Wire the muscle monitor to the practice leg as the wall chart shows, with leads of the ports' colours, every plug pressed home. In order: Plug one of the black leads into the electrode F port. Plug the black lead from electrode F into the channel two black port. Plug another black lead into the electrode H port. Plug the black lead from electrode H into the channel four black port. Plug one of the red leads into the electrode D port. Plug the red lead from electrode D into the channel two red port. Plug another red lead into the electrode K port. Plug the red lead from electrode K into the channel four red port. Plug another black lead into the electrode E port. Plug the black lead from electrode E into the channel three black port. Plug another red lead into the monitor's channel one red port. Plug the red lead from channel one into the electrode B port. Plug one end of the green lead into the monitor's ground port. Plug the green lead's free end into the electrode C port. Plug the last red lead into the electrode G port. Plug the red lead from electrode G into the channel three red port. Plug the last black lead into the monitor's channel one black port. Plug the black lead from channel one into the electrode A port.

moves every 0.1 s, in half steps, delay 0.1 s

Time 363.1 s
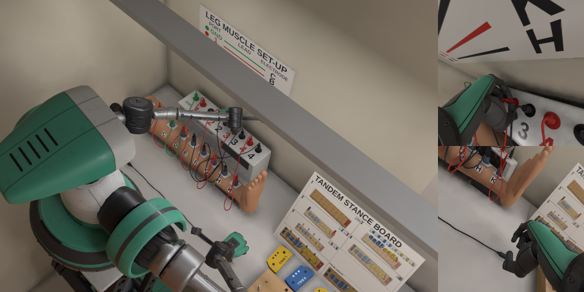C554 R531887419497600504568498573011t517528606i517566607m506544574r490540566l479539559e535788333 L533865533500600500503500400001t517465606i519444608m506455563r490457556l478458551e452796490

R505518492
hold
hold
R500506500 L498506500
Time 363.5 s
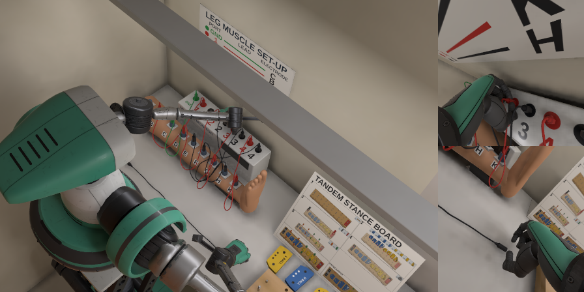C554 R533892416500600500567500574011t517528606i517566607m506544574r490540566l479539559e535789334 L533865533500600500503500400001t517465606i519444608m506455563r490457556l478458551e452796490

R500514500500502500500 Lt502482490i503517488m500500502r500501502l500501501
R498524498 Lt501494497i500503496m500501507r500502506l500501502
R498528498498502498500 L498504500t500505500i498492499m500502508l501502507
R498528498 L498492500t500507501i498490500m500500506
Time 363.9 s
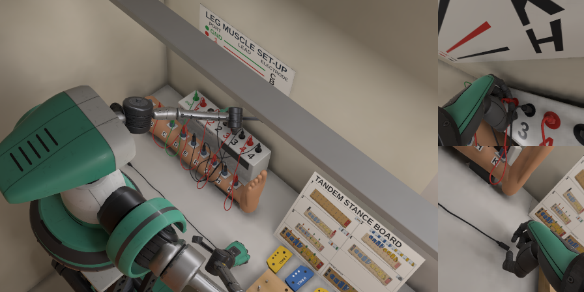C554 R533896415500600500568500574011t517528606i517566607m506544574r490540566l479539559e535791335 L533865533500600500503500400001t517465606i519443608m506456567r490459560l478459553e452796490

R498522500t500503500i500498500e503510512 L498476500t500508502i498490501m500499504r500500503
R498514498t500505500i500495500 L496452496500502498500t500504500i499496500m500500502r500500503l500501502e476484536
R500506500 L491438487500506496500t500501500i500500499m500500502r500500504l500500502
R500504500i500495500 L482442474499514490500t500499499i500501500m500500502l500500501
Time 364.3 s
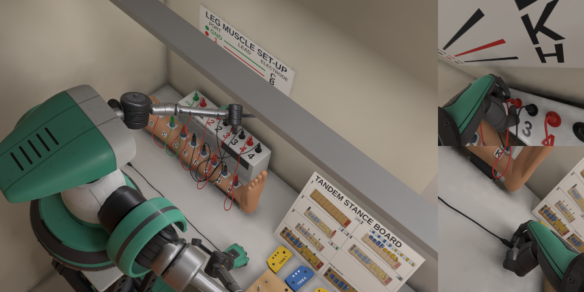C554 R533900415500600500568500573007t517532606i518563608m506544574r490540566l479539559e536793337 L532859533501600500503500400013t517473607i517433608m506457573r490460564l479461559e450795494

Ri500495500 L476452459498520484500i500501500
Rt500501500i500495500 L467468447496526482500
Rt500502500i500498500 L468476441496530480500
Rt500500499i500499499 L468484435496534478500e416512540
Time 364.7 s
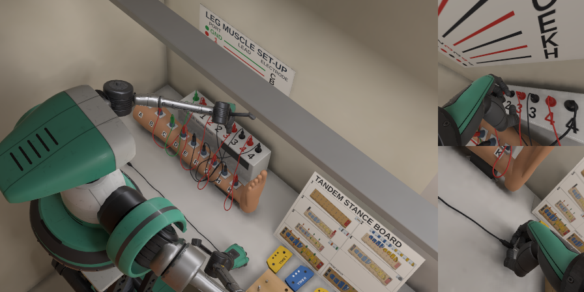C554 R533900415500600500568500573003t517533607i518558608m506544574r490540566l479539559e536794337 L527851524512599498488500401012t517472606i517434608m506456574r490459566l479461559e435796506

Rt501502498i501497498m500500498r500500498l500500499 L470486433496534476500e416508534
R500498498t501504497i501495497m500500497r500500497l501500497 L470490433496532478500
R500492500m500500497 L470490433496532478500
R500482500502500502500t501506498i501495498m500500497r500500497l501501497 L471492431496532478500
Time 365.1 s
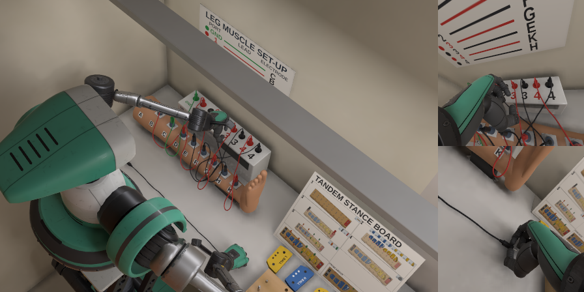C554 R533900415500600499568500573001t518534605i519557607m506544572r490540563l479539557e536794337 L522848511526596492466502406012t517472606i517434608m506456574r490459566l479461559e419798513

R500472504504502502500i501495498m500500497r500500497 L473494431496532476500
R495456510509502509500m500500497l500500498 L474496433496532476500
R492440515513502513500i500494498m500500497r500501497l500500498 L474496433496532478500e441502506
R487428527518500520500i501494498m500500497l500500498 L474498433496534478500
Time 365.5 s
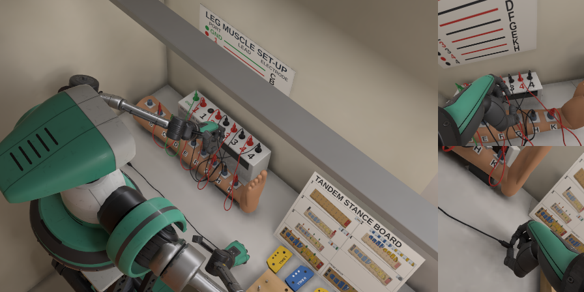C554 R532893416496600504569500573000t518535606i519557607m506544568r490540560l479540554e535790335 L517846496539590483447507416012t517472606i517434608m506456574r490459566l479461559e406801515

R482420538524500524500i501494497m500500497r500501497l500501498 L475498431496534478500
R477422548525502529500 L477502431496532478500
R473424554527502529500t500506497m500501498r500501498l500501498 L479502432496532476500
R470430557527502529500 L478504434496532476500
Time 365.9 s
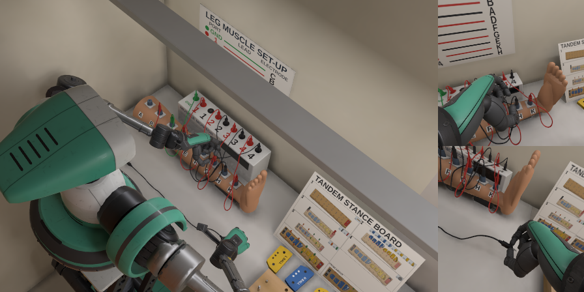C554 R527877425480596520569500572000t518535606i519556608m507544565r490541557l478541552e535782330 L512846482548583471431516430012t517472606i517434608m506456574r490459566l479461559e395802515

R470434561526502527500 L480504434496532476500
R468438565526500527500m500501499r500502499 L484506432496532478500e475514488
R465444567526500527500 L488510433496532478500e481520486
R464454565526502527500 L494514435498530478500e488528481
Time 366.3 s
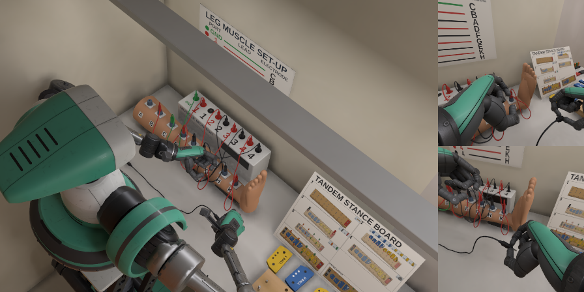C554 R520863438463585537570500571001t518535606i519556608m507545563r490543556l478542551e535781330 L509846467553574458420527446012t517472606i517434608m506456574r490459566l479461559e388805512

R464464561524502524500 L498520441498528480500
R471476547518500518500 L502514456498522484500
R479488532511500511500 L503512472497514490500
R490496515505502507500 L503506486499506494500
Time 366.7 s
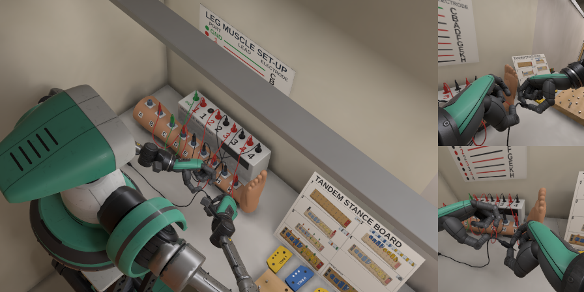C554 R513856450451573549571500571001t518535606i518556608m507546563r490543556l478542551e537786334 L508849457553566447416537461012t517472606i517434608m506456574r490459566l479461559e387811508

L502502496
hold
hold
L500500500495494506500
